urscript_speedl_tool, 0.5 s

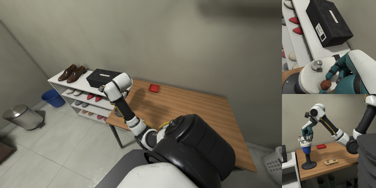R -142 477 440, -2 100 0, -41 0 91, 13, tips 16 27 124, 15 67 125, 7 44 70, -9 40 63, -22 40 58. Base. Head -47 45. Camera 687, 1 72 70, 100 -1 0

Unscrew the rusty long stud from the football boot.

speedl(in_tool([0.001, 0.000, 0.000, 0.00, 0.01, 1.23]), a=5)
rq_move(236)
set_thumb([0.000, 0.009, 0.000])
set_index([0.000, -0.011, 0.000])
set_middle([0.000, 0.000, 0.008])
set_ring([-0.002, 0.000, 0.004])
set_little([0.002, -0.003, 0.002])
set_base([0.000, 0.000, 0.000])
set_head([0.00, 0.00])
